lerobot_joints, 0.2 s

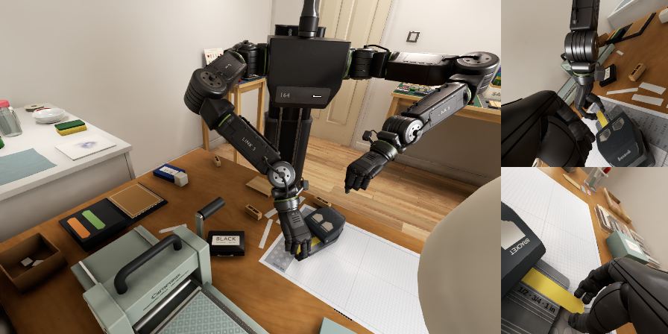R joints 84 24 -119 83 47 -34 66, 588 -60 17, 0 0 -100, 91 41 0, 18, tips 12 23 105, 20 53 105, 5 55 105, -8 34 54, -17 33 49. L joints 98 49 -119 114 72 -20 16, 489 82 141, 9 -16 -98, -51 84 -18, 0, tips 18 -37 67, 15 -40 105, 5 -37 63, -9 -34 55, -19 -32 50. Torso joints 688. Base. Camera 999 -198 520, -85 2 -53, 0 100 4
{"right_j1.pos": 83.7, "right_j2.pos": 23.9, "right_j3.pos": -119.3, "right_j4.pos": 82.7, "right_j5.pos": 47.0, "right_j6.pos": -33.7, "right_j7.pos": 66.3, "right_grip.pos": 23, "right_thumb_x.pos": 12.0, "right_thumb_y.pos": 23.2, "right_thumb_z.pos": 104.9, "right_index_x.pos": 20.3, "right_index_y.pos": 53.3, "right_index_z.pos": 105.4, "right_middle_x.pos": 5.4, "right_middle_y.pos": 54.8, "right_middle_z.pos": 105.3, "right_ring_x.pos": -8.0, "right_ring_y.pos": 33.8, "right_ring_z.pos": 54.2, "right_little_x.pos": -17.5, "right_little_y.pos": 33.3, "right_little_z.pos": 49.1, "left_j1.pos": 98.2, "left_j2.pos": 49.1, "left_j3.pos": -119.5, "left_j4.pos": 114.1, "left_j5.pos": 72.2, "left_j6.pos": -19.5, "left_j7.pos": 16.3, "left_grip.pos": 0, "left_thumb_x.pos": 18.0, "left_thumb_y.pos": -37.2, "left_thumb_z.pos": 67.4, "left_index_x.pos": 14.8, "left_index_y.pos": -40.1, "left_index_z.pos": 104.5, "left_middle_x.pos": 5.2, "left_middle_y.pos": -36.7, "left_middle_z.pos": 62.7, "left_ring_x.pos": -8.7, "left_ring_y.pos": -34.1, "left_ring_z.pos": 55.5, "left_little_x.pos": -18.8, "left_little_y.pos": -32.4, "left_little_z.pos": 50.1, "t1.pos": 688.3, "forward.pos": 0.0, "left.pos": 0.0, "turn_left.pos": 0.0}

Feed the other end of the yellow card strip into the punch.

{"right_j1.pos": 83.2, "right_j2.pos": 23.8, "right_j3.pos": -118.7, "right_j4.pos": 83.5, "right_j5.pos": 45.4, "right_j6.pos": -34.2, "right_j7.pos": 67.4, "right_grip.pos": 5, "right_thumb_x.pos": 12.5, "right_thumb_y.pos": 26.5, "right_thumb_z.pos": 103.8, "right_index_x.pos": 20.1, "right_index_y.pos": 51.3, "right_index_z.pos": 104.9, "right_middle_x.pos": 5.3, "right_middle_y.pos": 53.1, "right_middle_z.pos": 104.6, "right_ring_x.pos": -8.1, "right_ring_y.pos": 34.0, "right_ring_z.pos": 54.6, "right_little_x.pos": -17.3, "right_little_y.pos": 33.4, "right_little_z.pos": 49.0, "left_j1.pos": 87.8, "left_j2.pos": 46.0, "left_j3.pos": -115.7, "left_j4.pos": 109.7, "left_j5.pos": 58.9, "left_j6.pos": -18.3, "left_j7.pos": 23.9, "left_grip.pos": 0, "left_thumb_x.pos": 18.0, "left_thumb_y.pos": -37.3, "left_thumb_z.pos": 67.5, "left_index_x.pos": 14.6, "left_index_y.pos": -40.6, "left_index_z.pos": 104.9, "left_middle_x.pos": 4.9, "left_middle_y.pos": -36.6, "left_middle_z.pos": 63.1, "left_ring_x.pos": -8.6, "left_ring_y.pos": -34.1, "left_ring_z.pos": 55.4, "left_little_x.pos": -19.1, "left_little_y.pos": -32.5, "left_little_z.pos": 50.6, "t1.pos": 688.3, "forward.pos": 0.1, "left.pos": 0.1, "turn_left.pos": 0.0}
